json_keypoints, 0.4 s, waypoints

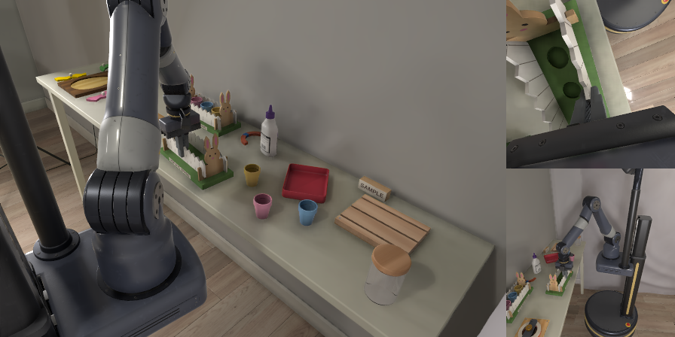R 344 364 901, 0 -1 -100, -100 -5 0, 4. Base. Camera -64 -529 1501, 50 66 -56, 81 -59 2
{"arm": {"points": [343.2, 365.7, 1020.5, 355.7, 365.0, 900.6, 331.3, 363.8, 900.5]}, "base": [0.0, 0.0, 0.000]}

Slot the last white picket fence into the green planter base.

{"arm": {"points": [343.3, 363.8, 1005.6, 353.7, 364.5, 885.6, 333.4, 363.3, 885.5]}, "base": [-0.1, 0.0, 0.000]}
